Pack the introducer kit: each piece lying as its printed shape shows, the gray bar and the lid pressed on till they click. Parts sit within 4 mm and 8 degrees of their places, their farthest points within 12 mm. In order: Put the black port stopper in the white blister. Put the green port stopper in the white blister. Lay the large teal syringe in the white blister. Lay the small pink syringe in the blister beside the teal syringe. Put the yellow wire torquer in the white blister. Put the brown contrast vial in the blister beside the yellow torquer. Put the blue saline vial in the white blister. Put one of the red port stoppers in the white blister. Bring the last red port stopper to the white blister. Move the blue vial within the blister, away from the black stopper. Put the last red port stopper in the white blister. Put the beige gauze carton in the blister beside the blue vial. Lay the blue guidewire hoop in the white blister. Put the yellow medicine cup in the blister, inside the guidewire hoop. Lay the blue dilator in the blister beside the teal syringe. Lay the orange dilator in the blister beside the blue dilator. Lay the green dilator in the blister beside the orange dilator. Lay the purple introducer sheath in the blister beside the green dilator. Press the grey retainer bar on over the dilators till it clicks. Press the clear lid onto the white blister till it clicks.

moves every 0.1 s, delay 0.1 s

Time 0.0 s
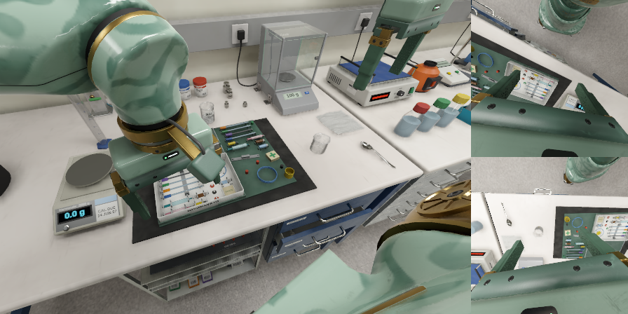C546 R572545342500600500415500447110e606485278 L480571292500600500415500447110e418504257

hold
L496500497500499500500
L489500493500498500500
R500499499 L478499486500496500500
L467499478500494500500
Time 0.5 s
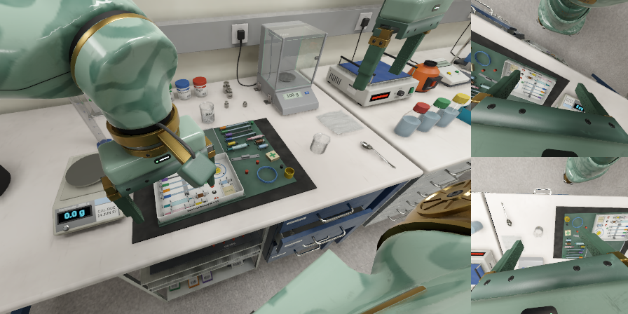C546 R572545342500600500415500447110e606485279 L477571290500600500417500445110e416504255

L460500473500493500500
L456500471500492500500
L455500470499491500500
L454499470499491501500
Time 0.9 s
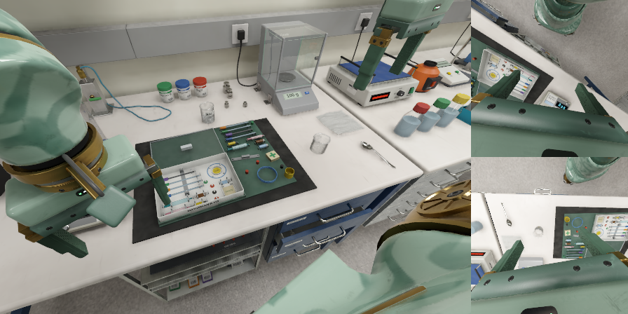C546 R572545342500600500415500447110e606485278 L457571277501600501425501434110e396505238

L454499470499491501500
L454500470500492501500
L454500470500492501500
L454499470499491500500
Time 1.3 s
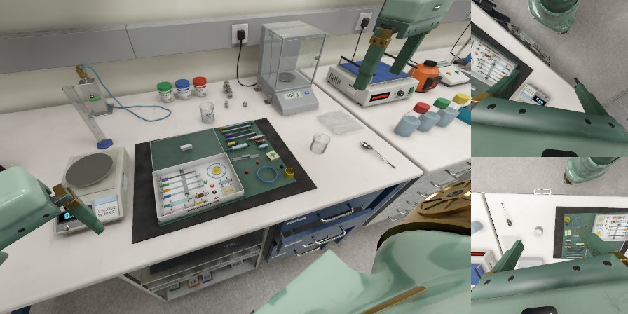C546 R572545342500600500415500447110e606485278 L437571265500600501433501425110e383507216

L454499470499491500500
L454500470499491501500
L454500470499491501500
L454499470500492501500
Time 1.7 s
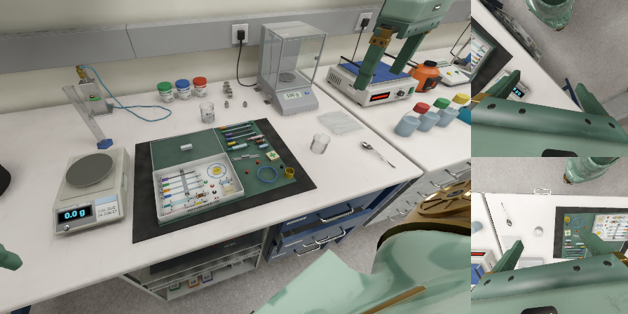C546 R572545342500600500415500447110e606485279 L419571254500600500443501418110e378513197

L454499470500492501500
L454499470499491501500
L456500471499491500500
L459500473499493500500
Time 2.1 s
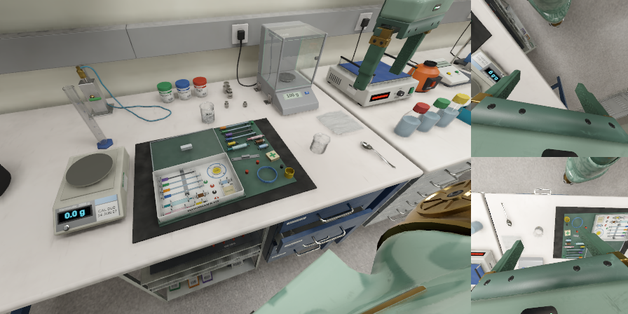C546 R572545342500600500415500447110e606485279 L397571239501600501455501411110e378527170

L467499478499494501500
L477499485499495501500
L487499492
hold
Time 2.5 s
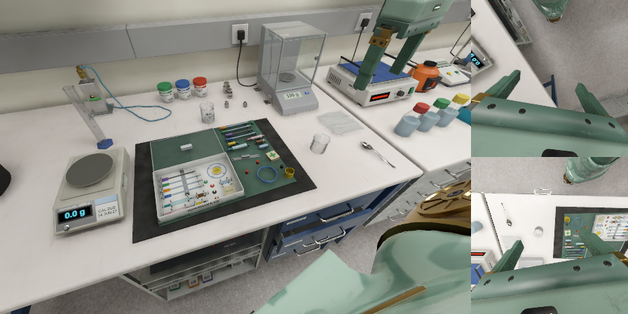C546 R572545342500600500415500447110e606485279 L387571233501600500461501408110e380533163

hold
L499500500
B502495505
B507483515
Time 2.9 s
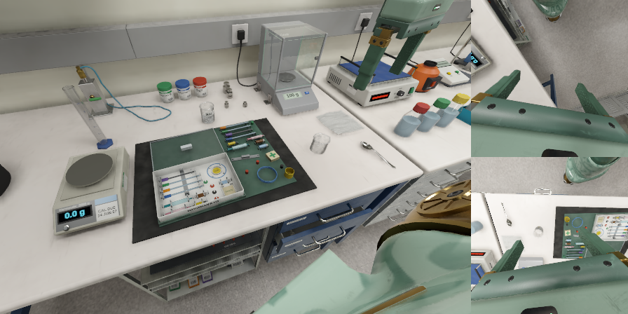C546 R572545342500600500415500447110e607485279 L386571233500600500461500408110e381533163

B512471526
B514466530
B512471526
B506485514
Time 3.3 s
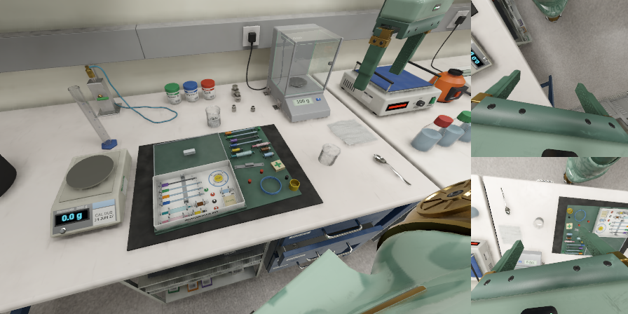C547 R572545342500600500415500447110e605485275 L386571232500600500461500408110e378533161

hold
hold
hold
hold
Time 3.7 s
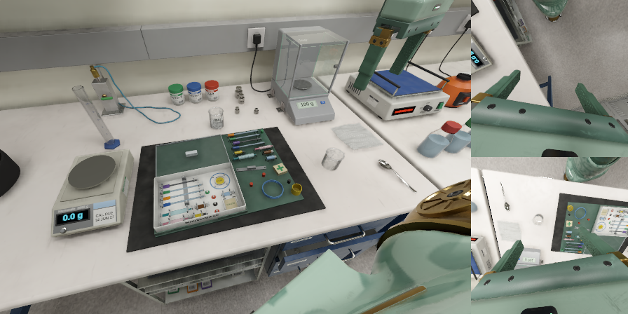C546 R572545342500600500415500447110e607485279 L386571233500600500461500408110e381533163

hold
hold
hold
hold
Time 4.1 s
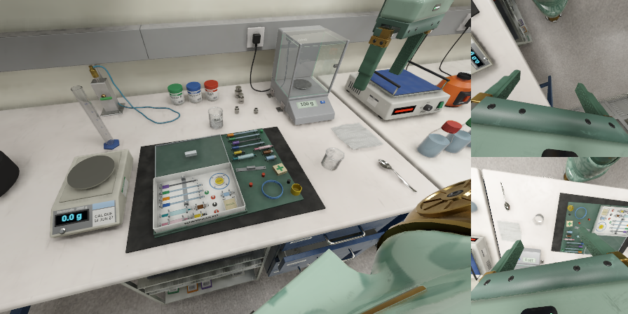C546 R572545342500600500415500447110e607485279 L386571232500600500461500408110e381533162

L501499500
L500500500
R501500499
R502501499500501501500
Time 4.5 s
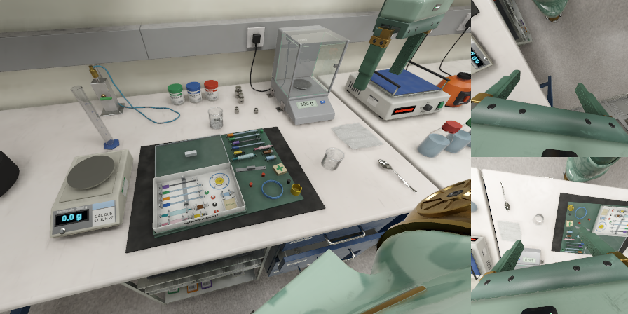C546 R572545342500600500415500447110e607485279 L386571232500600500461500408110e381533162

R505504499500502502500
R508507498499503504500e511511497
R509510496499503505500e516516497
R510514496499504506500e518519496
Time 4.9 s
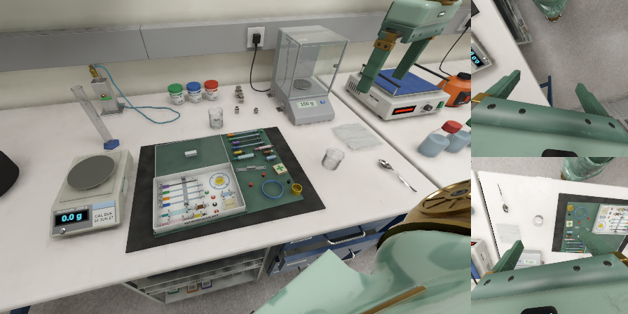C546 R575548341495600499413495450110e611489277 L386571232500600500461500408110e381533162

R509518495498505508500e519522497
R507521495497504509500e520527498
R504524495497503509500e520531500
R499527495496503510500e519535502
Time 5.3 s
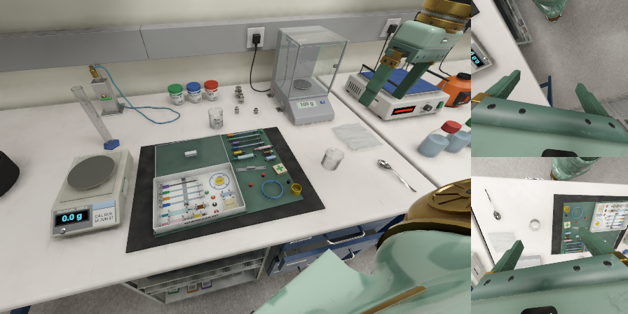C546 R578558339482598496412482456110e620501276 L386571233500600500461500408110e381533162

R492529494495502510500e517538505
R486531495495499510500e514540509
R479531495495497510500e511541513
R472529495495496510500e507541517
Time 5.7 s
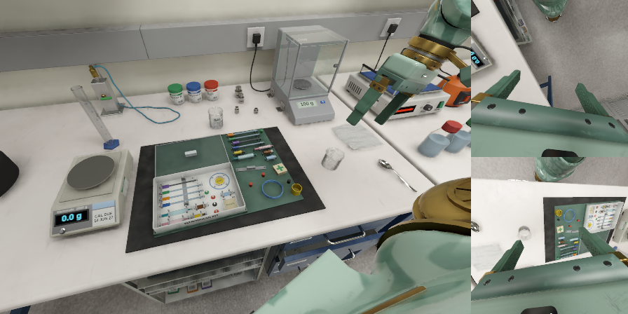C546 R574569337468594490416467458110e625514278 L386571232500600500461500408110e381533162

R466526495496494509500e502540522
R461522495497491507500e497536526
R458518495498490505500e491531531
R456515494499489503500e488524532
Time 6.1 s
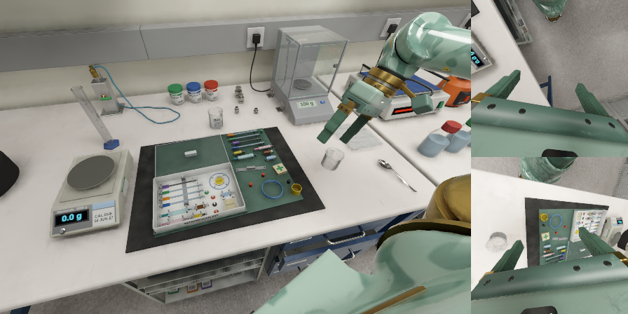C546 R555582334458588479427453450110e625534291 L386571232500600500461500408110e381533162

R457510493500487502500e484518533 Le500499500
R460506492502487500500e481511533
R464503493504487498500
R469501493505488496500
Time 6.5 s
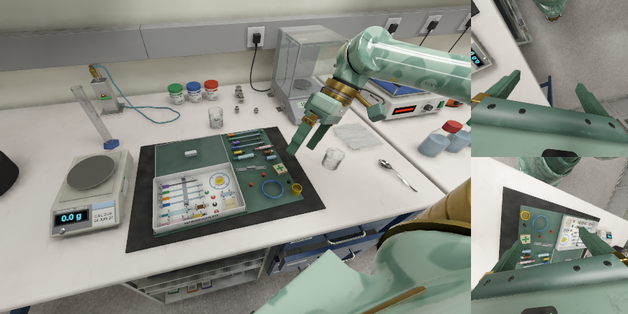C546 R539585332462589473437454438110e619539302 L386571232500600500461500408110e381533162

R474499495506489494500e478495528
R479498497507489493500
R485497498508490492500
R490497500509493492500e483490517
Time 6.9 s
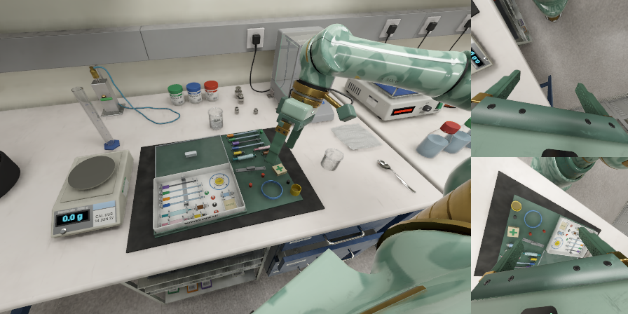C546 R528586330478595477446469422110e607539317 L386572233500600500461500408110e381533162

R495495503509494492500
R499493504509495492500
R501494505509497492500e488450501 Le500501500
R502494505508498493500e489443497
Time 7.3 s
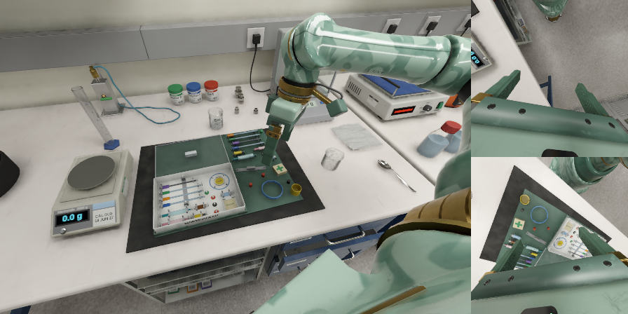C546 R526583331490599488450484415110e601531321 L386572233500600500461500408110e380534162

R507493508509499493500e491451494
R510492509508500493500e494467494
R507493505505500495500e496483497
R504497503503500497500e496490499
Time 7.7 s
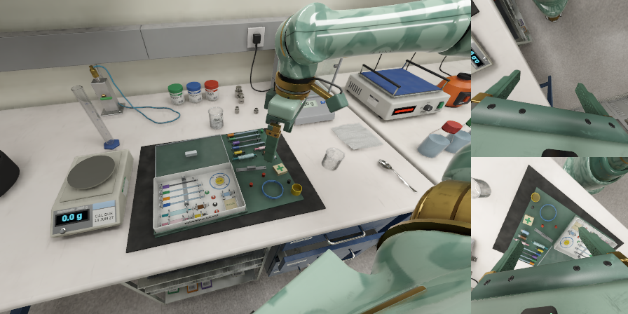C546 R528580334499600498450497414110e599516320 L386571233500600500461500408110e380534162

R501498502502500498500
hold
hold
R501500500
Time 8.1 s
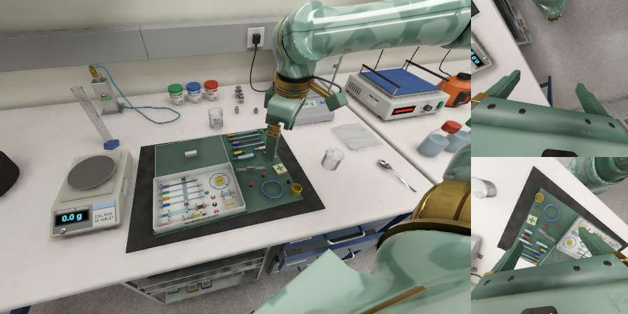C546 R528580334500600500450500414110e598514319 L386571233500600500461500408110e381534162

hold
R502500500500500500460
R507501501500500500460
R515504504501500500460e516523496
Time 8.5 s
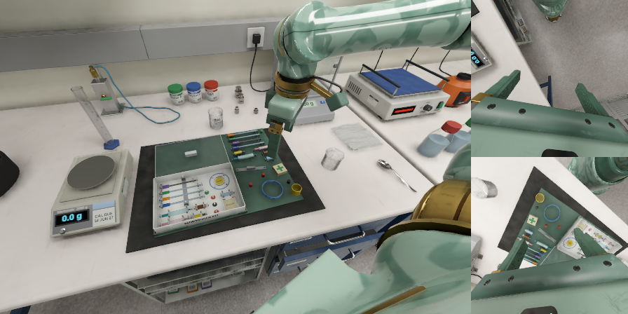C546 R530580335500600500450500414070e599516319 L386571233500600500461500408110e381534162

R524515507501500501460e523539493
R529529508500500501466e525543489 L501499500
R525541507e519537489 Le500499500
R518548505e511528492
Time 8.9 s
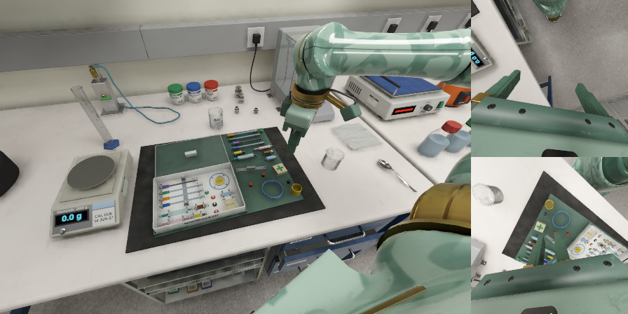C546 R540592338499600500450499413019e609532315 L386571232500600500461500408110e380534162

R510549503e505519497 Le500500501
R505547501
R502537500
R501526500
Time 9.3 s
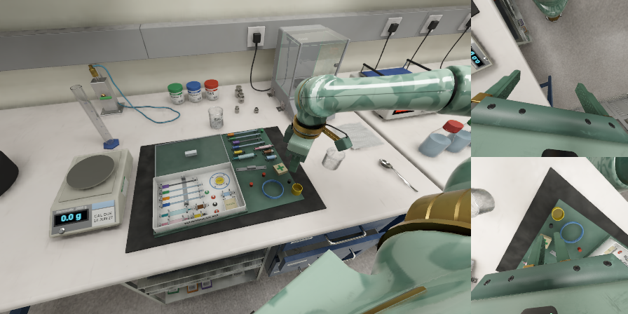C546 R544611338500600500450500413019e609538315 L386570232500600500461500408110e381533162

R500514500
R499506499
hold
hold
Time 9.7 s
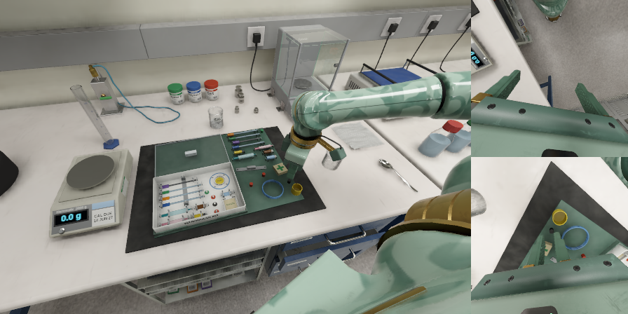C546 R544615338500600500450500413019e609538316 L386571232500600500461500408110e381533162

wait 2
R500501498
R499503496500501499500
R499509496
R500514498500500500500
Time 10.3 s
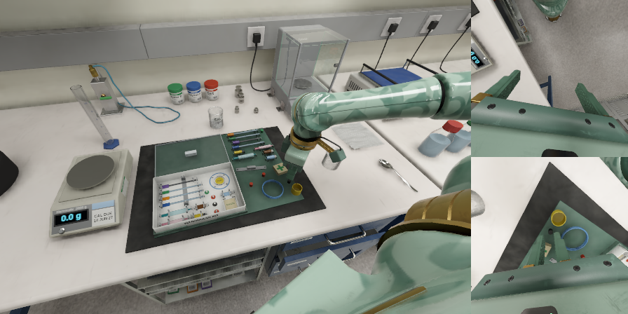C546 R544616337501600500449500414019e608538316 L386571232500600500461500408110e381533162

R500514500
R500510500
R500506500
R501504500e500504499
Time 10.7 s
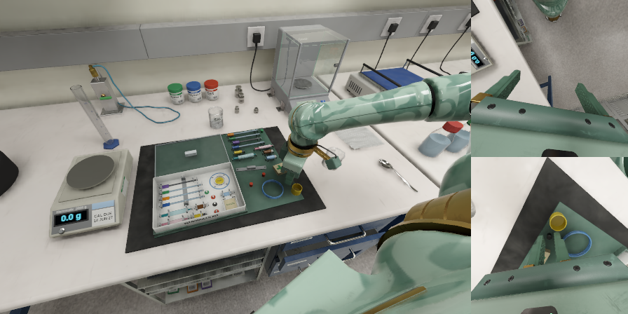C546 R543622337501600500449500414019e607539317 L386571232500600500461500408110e381533162

R500502500e501504499
hold
R500500500
R500500500500500500488
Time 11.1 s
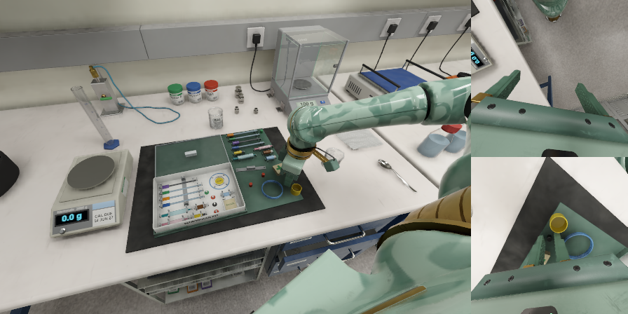C546 R543624337501600500449500414019e606540318 L386571232500600500461500408110e381533162

hold
hold
hold
R500498500
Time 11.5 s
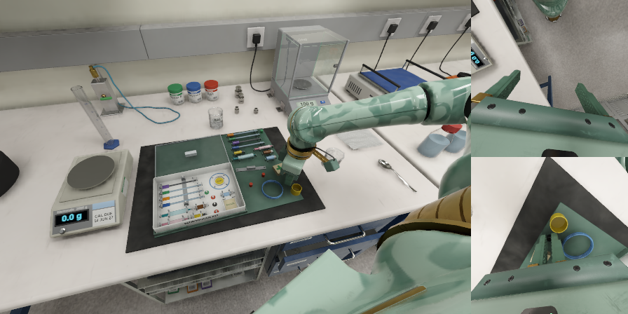C546 R544624337501600500449500414010e606540318 L386571232500600500461500408110e381533162

R500492500
R500486499
R496481497500498500500
R488480495500496500500
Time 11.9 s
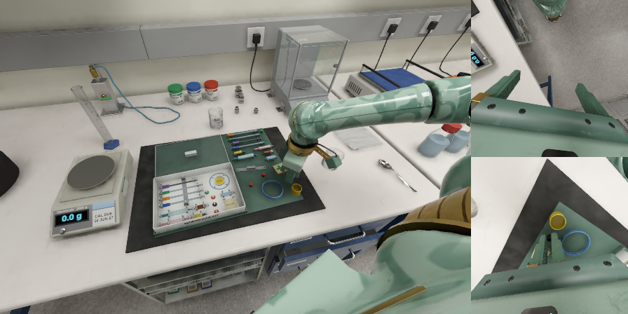C546 R543618337500600500450500413010e607540317 L386571232500600500461500408110e381533162

R474483491500493500500
R461488487500490500500
R454493484500488500500
R453497483500487500500
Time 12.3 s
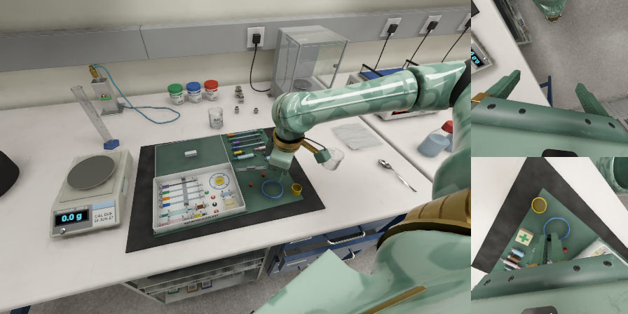C546 R528613332501600500463501407010e596536326 L386571232500600500461500408110e381533162

R452498482500487500500
R451499482499487500500e447493522
R452500482499487501500e447493517
R452500483500487501500e448496513
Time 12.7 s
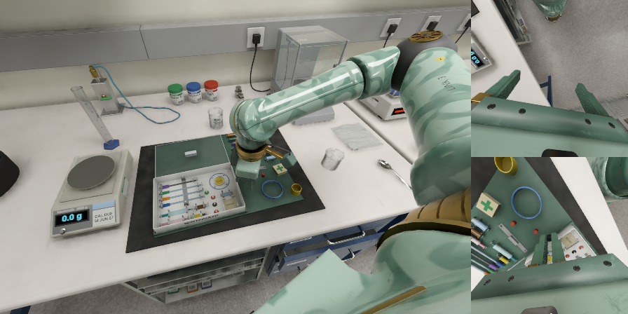C546 R507613325501600500482500402010e573533336 L386571233500600500461500408110e381533162

R455503484500488501500
R459506485500489501500
R471509489500492501500
R484511494500495501500
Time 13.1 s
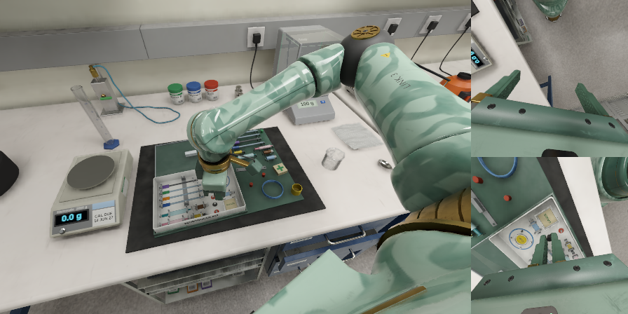C546 R490615319501600501498501400010e554534338 L386571232500600500461500408110e381533162

R494509498
R499505500
R500503500
hold
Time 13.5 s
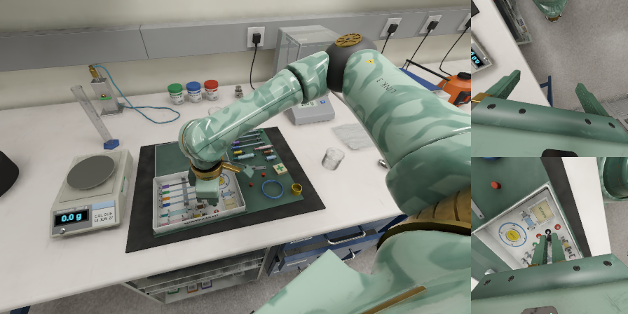C546 R488618319500600501499501400010e551537338 L386571232500600500461500408110e381533162

hold
R501500500
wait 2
R501504501500500499500
R502509502
